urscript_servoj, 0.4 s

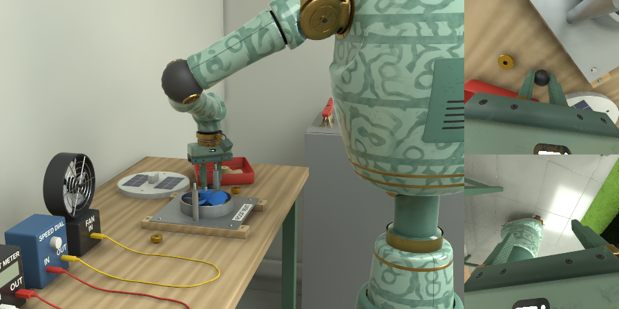R joints 7 -2 12 94 135 122 126, 373 -293 -9, 0 0 -100, 0 -100 0, 110. L joints 26 61 -52 95 83 -82 57, 360 397 22, 0 0 -100, -8 100 0, 26. Torso joints 473. Base. Camera -1179 735 545, 93 -24 -27, -25 -97 -1
servoj([0.1240, -0.0387, 0.2038, 1.6448, 2.3512, 2.1321, 2.1975]) # right
rq_move(0) # right
servoj([0.4466, 1.0730, -0.9118, 1.6652, 1.4561, -1.4342, 0.9981]) # left
rq_move(194) # left
set_torso([0.473])
set_base([0.000, 0.000, 0.0000])

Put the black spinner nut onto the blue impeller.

servoj([0.4827, 1.2691, -0.8727, 1.9173, 1.6130, -1.5394, 1.4282]) # left
rq_move(255) # left
set_base([0.000, 0.000, 0.0002])
